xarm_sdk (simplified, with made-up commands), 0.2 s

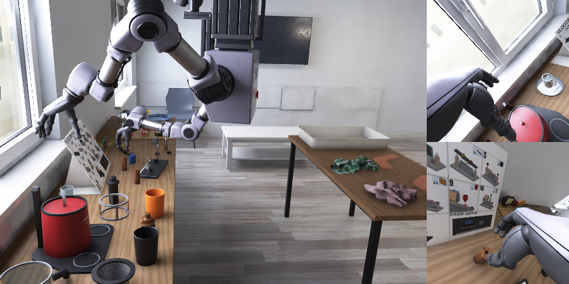R 637 -388 134, 5 6 -100, 86 -51 1, 45, tips 15 17 124, 23 77 125, 5 77 125, -11 40 66, -27 38 59. L 518 347 406, 0 0 -100, -100 0 0, 96, tips 15 12 123, 26 -105 124, 5 -106 125, -16 -106 122, -40 -102 103. Base. Camera -185 1430 743, 17 -95 -28, -98 -18 3
right.set_servo_cartesian([636.9, -388.3, 134.1, 179.4, -4.1, 59.5])
right.set_gripper_position(400)
right.move_thumb(14.7, 16.8, 124.2)
right.move_index(23.2, 77.0, 125.3)
right.move_middle(5.0, 77.0, 125.2)
right.move_ring(-11.3, 39.9, 65.8)
right.move_little(-27.1, 37.6, 59.1)
left.set_servo_cartesian([517.6, 346.9, 406.4, -179.9, 0.0, -90.0])
left.set_gripper_position(850)
left.move_thumb(15.0, 12.0, 123.1)
left.move_index(25.9, -105.4, 124.4)
left.move_middle(5.0, -106.2, 125.3)
left.move_ring(-16.1, -106.3, 121.7)
left.move_little(-39.7, -102.0, 103.2)
base.move(0.0, 0.0, 0.0)

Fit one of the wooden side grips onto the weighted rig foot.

right.set_servo_cartesian([634.1, -389.6, 122.1, 180.0, -0.6, 59.8])
right.move_thumb(14.7, 16.2, 124.1)
right.move_index(23.2, 76.5, 125.5)
right.move_ring(-11.4, 39.9, 65.8)
right.move_little(-27.1, 37.6, 59.2)
left.set_servo_cartesian([517.0, 347.0, 406.2, -180.0, 0.0, -90.0])
base.move(0.0, -0.1, 0.0)
